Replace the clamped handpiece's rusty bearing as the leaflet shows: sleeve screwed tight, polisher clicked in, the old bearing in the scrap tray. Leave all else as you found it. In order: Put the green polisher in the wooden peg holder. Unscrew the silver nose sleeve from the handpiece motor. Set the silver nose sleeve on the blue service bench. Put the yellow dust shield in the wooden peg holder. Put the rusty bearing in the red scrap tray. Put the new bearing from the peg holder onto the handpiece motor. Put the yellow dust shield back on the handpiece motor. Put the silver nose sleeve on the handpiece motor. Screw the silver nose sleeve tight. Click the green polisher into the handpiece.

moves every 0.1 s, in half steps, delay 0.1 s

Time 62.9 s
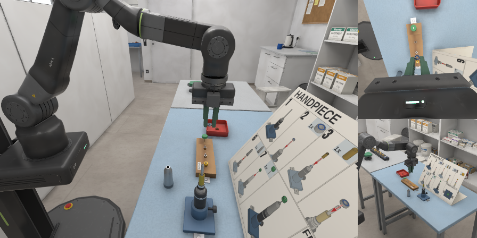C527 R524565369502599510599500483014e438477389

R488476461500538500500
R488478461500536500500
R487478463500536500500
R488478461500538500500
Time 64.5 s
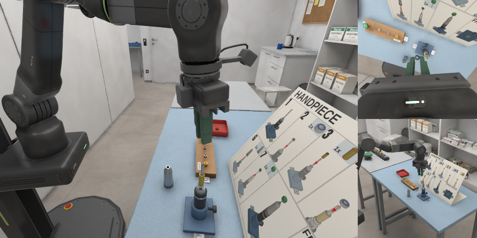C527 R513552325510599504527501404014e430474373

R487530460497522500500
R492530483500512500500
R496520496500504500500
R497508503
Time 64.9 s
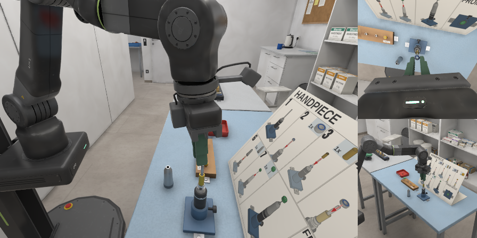C527 R511558320510599502517500401014e432476370

hold
R497498503
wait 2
R499498501
hold
R498498504
hold
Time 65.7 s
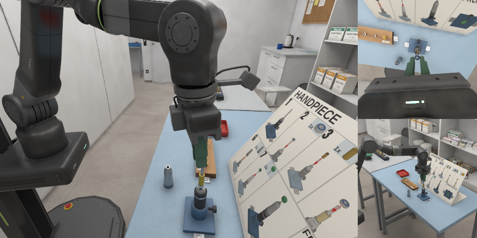C527 R511558320510599502517500401014e432476370

hold
hold
R499502501
R497504500
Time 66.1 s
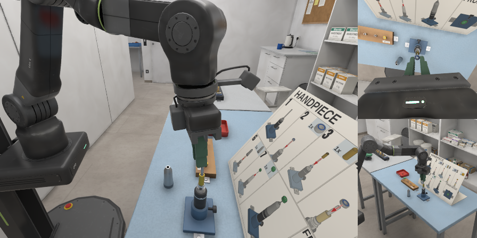C527 R511559320510599502517500401014e432476370

R497506500
R497504503
R497504503
R497504503
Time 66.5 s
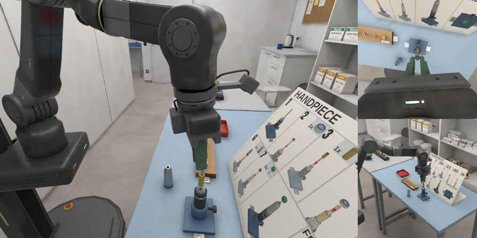C527 R511560320510599502517500401014e432476370

hold
hold
hold
R499510501
R499522501
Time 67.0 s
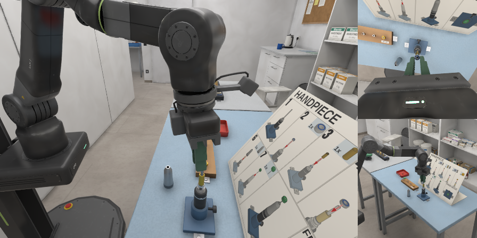C527 R511561320510599502517500401014e432476370

R499526501
R499522501
hold
R499504501500500500515
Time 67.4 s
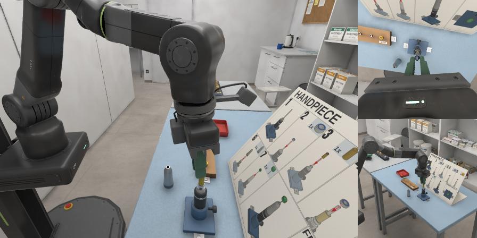C527 R511566320510600502517500401014e433477369

hold
hold
hold
hold
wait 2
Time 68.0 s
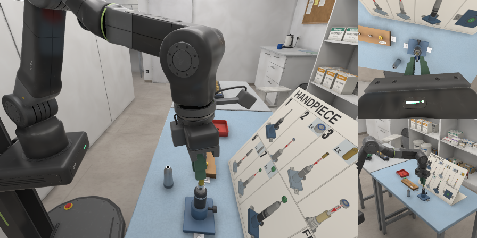C527 R511567320510600502517500401026e434477369

R497496503
hold
hold
hold
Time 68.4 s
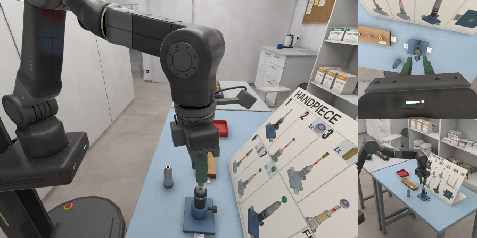C527 R511566320510600502517500401029e433477369

R499468501
R498440504
R501440521502502496500
R507462543502506493500
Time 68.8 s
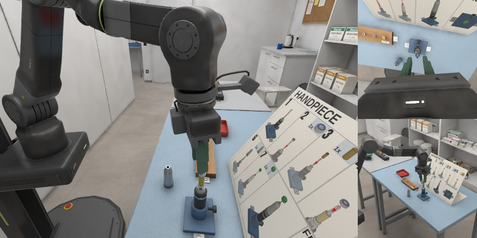C527 R512558322511599502516500401029e431475371

R515490568500510489500
R520516588500512486500
R523536594501516483500
R523548591501520477500
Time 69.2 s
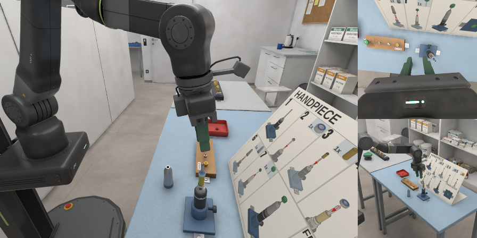C527 R516560338521598501507500400029e427470379

R521558584501522475500
R519566576499522476500
R516578561499518479500
R511584547498514483500
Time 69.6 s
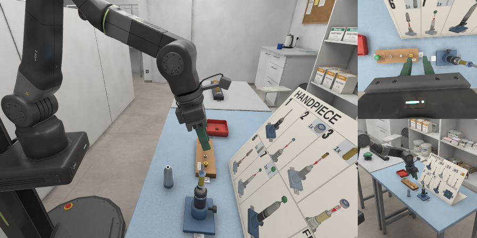C527 R521575355537593497492500400029e427469386

R505578528499510487500
R502566514500506492500
R498552504
R499538501499502499500
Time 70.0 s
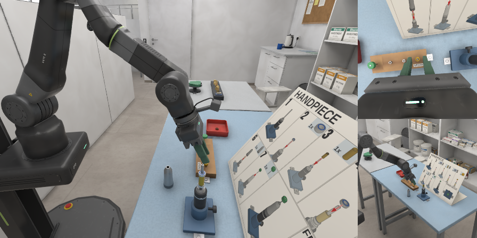C527 R522590359543590494486500401029e434473388

R497520500
R499506501
hold
hold
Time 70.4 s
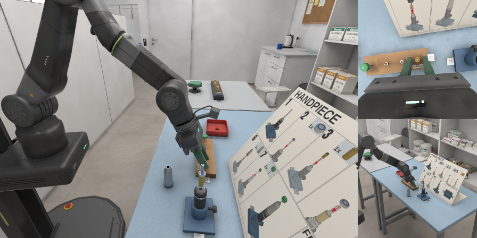C527 R522593359543590494486500401029e436475388

R499498501500500500471
hold
hold
hold
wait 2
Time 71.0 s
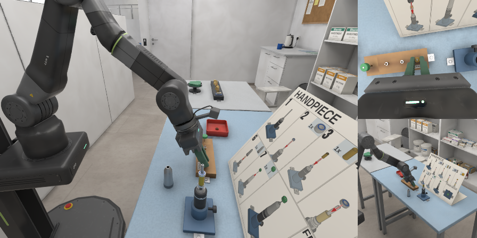C527 R522593359543590493486500401013e436475388

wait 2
R499484501
R497468500
R496444496501502499500
R496428490501504499500
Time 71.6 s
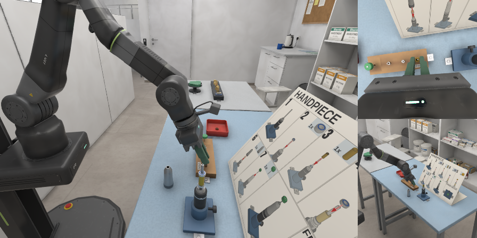C527 R522586358543590494485500401013e432472388

R492414474500508500500
R487406457499512501500
R483410441500516500500
R482420429500518500500
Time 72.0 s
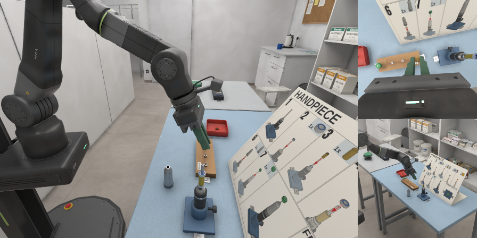C527 R520568350542590490477500403013e422466387

R480432417500518500500
R477440412500516500500
R476454410500514500500
R477470414499510501500
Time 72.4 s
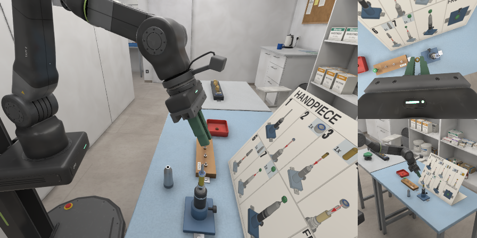C527 R515555331541590486465501406013e418465381

R482496434497508500500
R487516457
R492524480
R496520496
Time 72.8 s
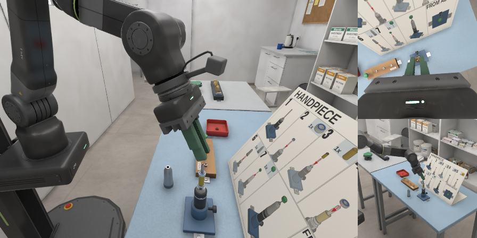C527 R513557320540590484462500407013e419466377

R499508501500502500500
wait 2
R497498503
hold
R497502503
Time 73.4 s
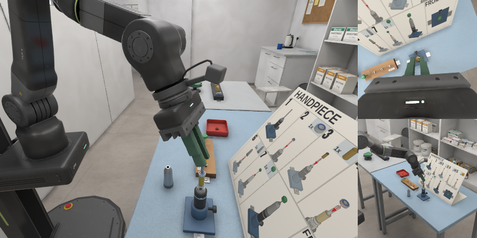C527 R513558320540590483461500408013e420466377

R498504504
R498506504
R497504503
R496504501
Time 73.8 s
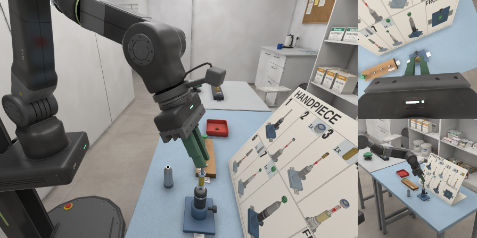C527 R513560320540590483461500408013e420467377

R497504500
R499502501
hold
hold
R499510501
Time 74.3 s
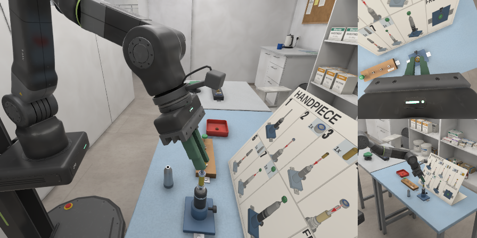C527 R513561320540590483461500408013e420467376

R499520501
R499522501
R499516501
hold
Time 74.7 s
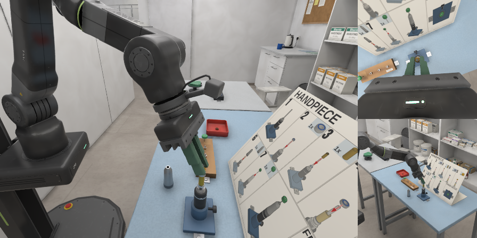C527 R513565320540590483461500408013e422468376

R499500501500500500515
hold
hold
hold
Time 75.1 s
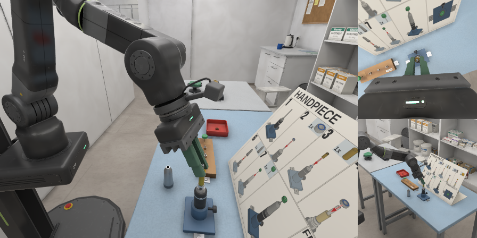C527 R513565320540590483461500408028e422468376

hold
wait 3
R497488503
R497476503499500499512
R497464503
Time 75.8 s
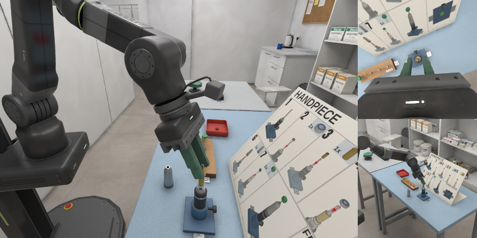C527 R513563320540590483461500408028e421467376

R496458504500498500500
R487458515503494506500
R475466532504492510500
R462490550505486514500
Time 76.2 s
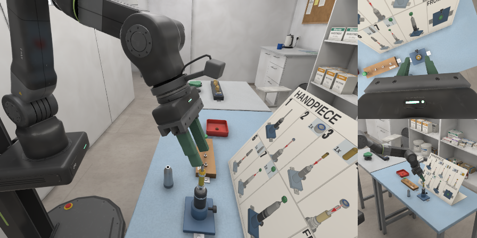C527 R511555323537592486465500406040e417465378

R453512561508480520500
R454526557508478523500
R460532551508476526500
R463538546506476527500
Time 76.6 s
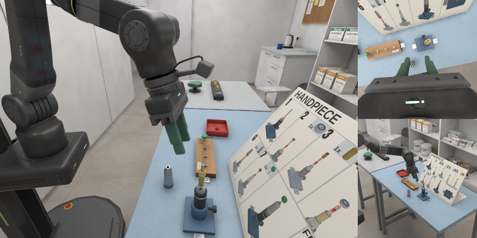C527 R502560335523597495480500402040e416464381

R465544541505476526500
R465554536503478524500
R471562530502480523500
R481560521501484518500
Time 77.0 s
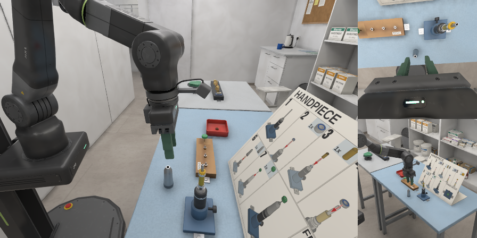C527 R495571342506600500496500400040e421466381

R488550511500490511500
R493534504500494506500
R497518503
R499506501
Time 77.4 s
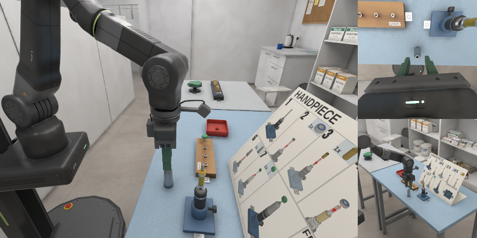C527 R493580343500600500502500400040e426469381

hold
hold
R499508501
R499520501
R499538501
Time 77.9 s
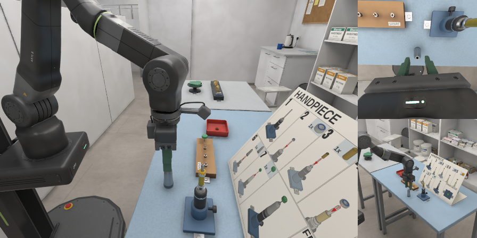C527 R494581343500600500502500400040e427470380

R499550501
R499558501
R496556501
R496544501
